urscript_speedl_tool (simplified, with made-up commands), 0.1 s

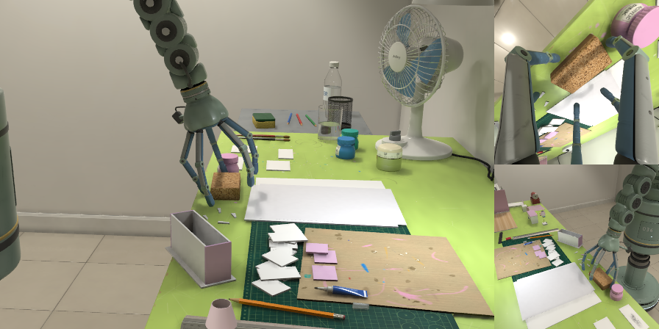R -29 422 1240, 35 94 0, 93 -35 -13, 109, tips 0 -61 191, 89 -29 192, 36 49 191, -36 49 191, -89 -29 191. Camera 455, 0 29 96, 100 -2 0

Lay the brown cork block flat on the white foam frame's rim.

speedl(in_tool([-0.005, -0.005, 0.000, 0.00, 0.00, 0.00]), a=5)
rq_move(109)
set_thumb([0.000, 0.025, -0.010])
set_index([0.000, 0.000, 0.000])
set_middle([0.000, 0.000, 0.000])
set_ring([0.000, 0.000, 0.000])
set_little([0.000, 0.000, 0.000])
